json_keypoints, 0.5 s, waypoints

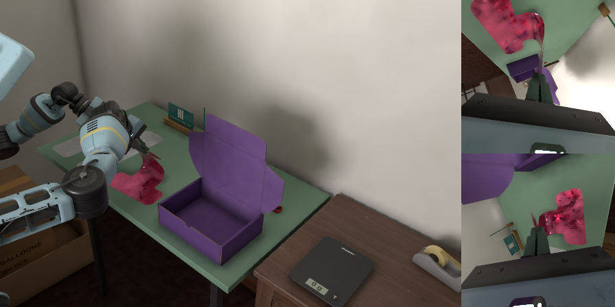R 648 85 190, 54 18 -82, -77 -29 -57, 2. L 600 231 187, 60 -57 -56, 78 27 57, 2. Base. Camera 279 -1079 1000, 42 71 -56, 87 -48 5
{"right": {"points": [583.3, 62.7, 288.8, 656.4, 87.8, 196.4, 639.7, 81.6, 184.1]}, "left": {"points": [527.7, 300.1, 253.5, 608.4, 234.4, 192.9, 591.5, 228.5, 180.6]}, "base": [0.0, 0.0, 0.000]}

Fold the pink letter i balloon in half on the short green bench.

{"right": {"points": [584.9, 59.9, 278.2, 661.0, 87.9, 189.1, 644.1, 81.1, 175.4]}, "left": {"points": [524.0, 297.3, 244.2, 609.2, 234.9, 186.0, 590.8, 228.0, 171.5]}, "base": [0.5, 0.0, 0.000]}
